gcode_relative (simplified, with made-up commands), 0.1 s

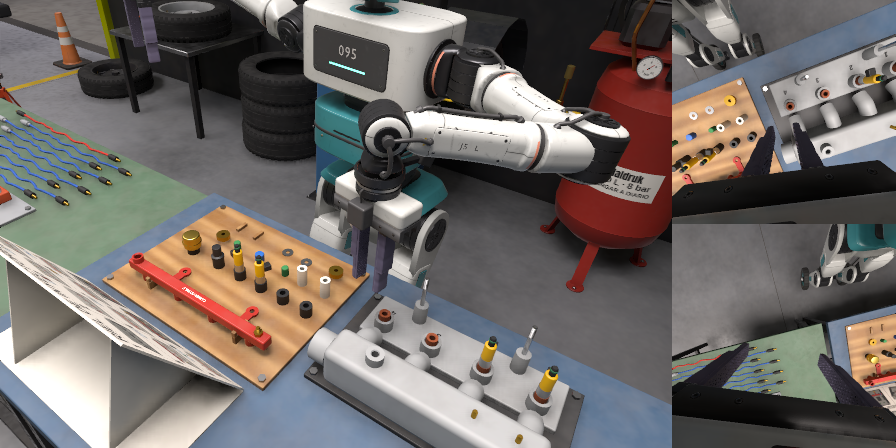R 349 -460 308, 0 0 -100, 26 97 0, 128. L 437 315 135, 0 0 -100, 7 100 0, 34. Base. Camera 897 636 651, -61 -53 -60, -67 74 4

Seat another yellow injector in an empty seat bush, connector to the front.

T2 G91 G1 X5.6 Y-22.2 Z0.8 A0.0 B-0.1 C-1.3 S33.6
